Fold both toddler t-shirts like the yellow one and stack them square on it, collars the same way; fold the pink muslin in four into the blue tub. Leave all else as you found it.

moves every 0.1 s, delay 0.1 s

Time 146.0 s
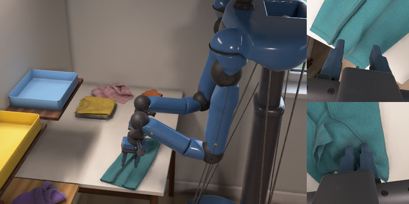C531 R488807661490599501412491546013e564766696 L480794609479598503597520511044e565769601

R511501479500496500500
R507500482501495500500
R503498485501494501508
R500494488501491502500
R498488491502489503514
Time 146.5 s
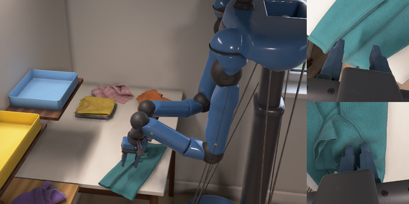C531 R492807651489599502408489537013e565765693 L480794609479598503597520511044e565769600

R498482492502489504500
R499478494502489504517
R499479496502490503500
R499483497501493502500
R499491499 L500500500
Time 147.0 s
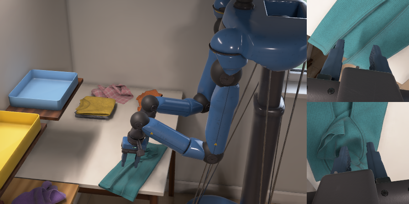C531 R491796647482598503403482517030e564765690 L480794609479598503597520511044e565769600

R500497500500499500500
R500500501
hold
hold
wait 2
R502499505500503501500 L500501502500504500504
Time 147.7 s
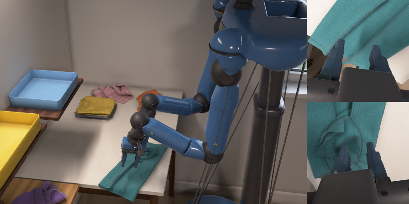C531 R491795647481598502403481515030e563764690 L480794609479598503597520511044e565769600

R503497511499505502503 L500502505499508499511
R505496518499508503500 L501503507498512499500
R506496523498510504504 L501505508498515499514
R507496526498510504500 L502506508498516498500
R508496527498510503500 L501505507498516498507
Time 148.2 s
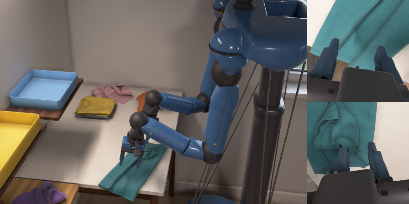C531 R493794655477597503406477527034e568766694 L481796612482598505598519494062e565769601

R509497527498511503500 L501506506499516499500
R509498528499511504500 L501506505499516499507
R509499529499510504500 L501506505498515498500
R510499530498511504503 L500507504498514498500
R510499531497512503500 L500507503498509497500
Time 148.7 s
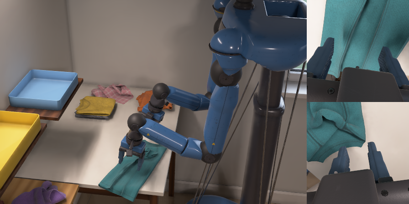C531 R498792671471596504415472546034e579769703 L481799615487599506592515464076e563769601

R511500532496513502500 L501507503498502496500
R512501534496514502500 L501508502498500496500
R513501535496514502500 L501508501498500496500
R514501536496513502500 L501508501498500496500
R514501536497513502500 L501508501498500496500
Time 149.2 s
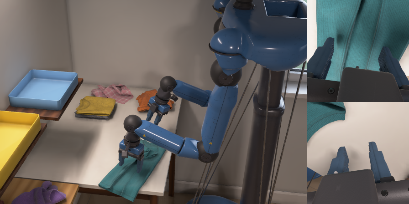C531 R504792689468595504431473568037e593769709 L481804617494600503590507456076e560768602

R512502530497511501500 L500507501498500496500
R509502522498508501500 L500505500498500497500
R505501512 L500503500
R502500503500501500500
hold
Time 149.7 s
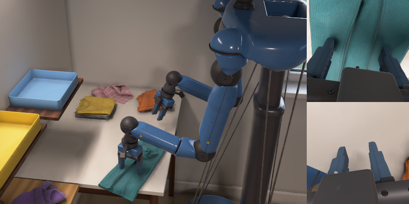C531 R510793703466594505445476580037e603768709 L482807617500600500590500456076e558768603

hold
hold
L500501500
L500502500
L501502500
L501502500
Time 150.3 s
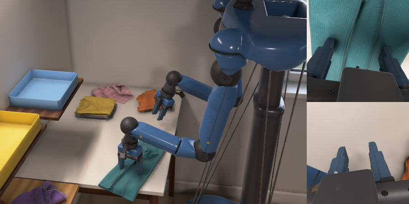C531 R510793703467594505445476580037e603768709 L482808617500600500590500456076e558768603

L500502500
L500502500
L500502500
L500502500
L500502500
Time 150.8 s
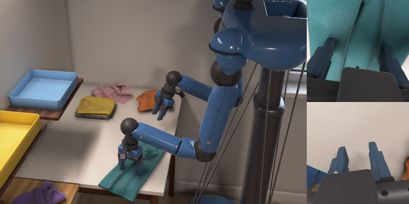C531 R510793703467594505445476580037e603768709 L482809617500600500590500456076e558768602

L500502500
hold
hold
L499502503
L499502508500501500500
L498501515500503500500
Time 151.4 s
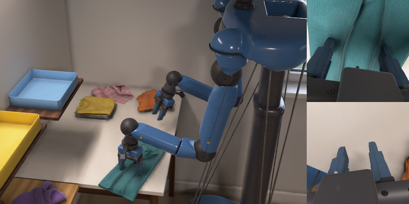C531 R510793703467594505445476580037e603768709 L481809618500600500590500456076e558768603

L497501521500504500500
R499500501 L497502524500505500500
L498502524501505500500
L498502524501504500500
L498502524500504500500
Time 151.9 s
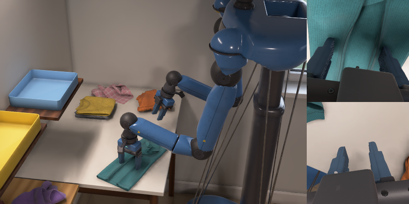C531 R510793703467594505445476580037e603768709 L480809631500600500585500448076e554767606

L498502525500505500500
L498502525501505500500
L498502524501505500500
L498502524500505499500
L498502525500505500500
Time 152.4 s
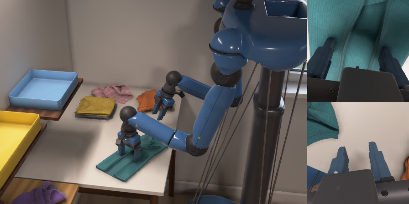C531 R510793703467594505445476580037e603768709 L479809644500600500580500440076e549766610

L498502525501504500500
L499502524501505500500
L499502524500506500500
L499502525500506500500
L499502525501507500500
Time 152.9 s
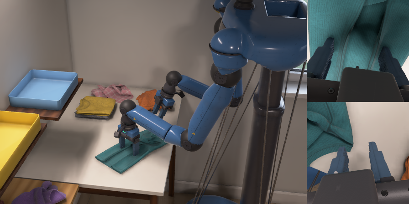C531 R510793703467594505445476580037e603768709 L478809656500600499575500433076e546764615

L499502524501507500500
L499502524500506500500
L500502524500507500500
L500502524501507500500
L499502524501506500500
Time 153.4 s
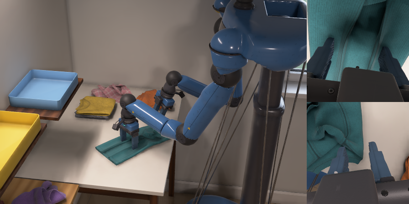C531 R510793703467594505445476580037e603768708 L477809669500600500565500424076e542761621

L500501525500506499500
L500502524500507499500
L500502524501507500500
L500501522501506500500
L501502518500505500500
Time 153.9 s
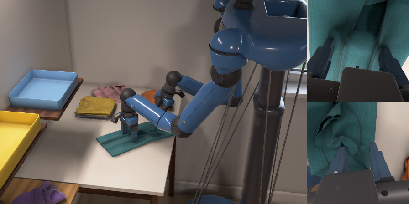C531 R510793703467594505445476580037e603768709 L477809683500600500555500416076e537756630

L500502511500503500500
L500502505
hold
hold
hold
hold
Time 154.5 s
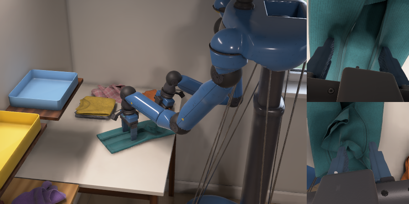C531 R510793703467594505445476580037e603768708 L477809686500600500553500415076e536755632

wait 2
R501502501499501498497
R502505501497502496493
R502508502496502494500
R502509502495502492489
R502510501494503492500
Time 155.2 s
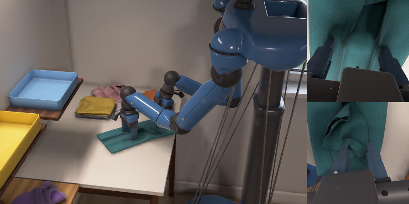C531 R511796704473596502445484582026e601768708 L477809686500600500553500415076e536755632

R502510501495503492496
R502510500495502492500
R502510500495502492500
R501510501498502493500
R500510500502501495500
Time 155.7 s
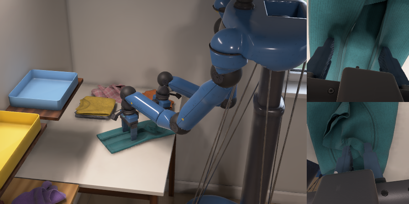C531 R512801704488599493448500585022e595769706 L477809686500600500553500415076e536755632

R500510500503500496500
R500509500503500496500
R500508500502500496500
R500506500501500497500
R500503500
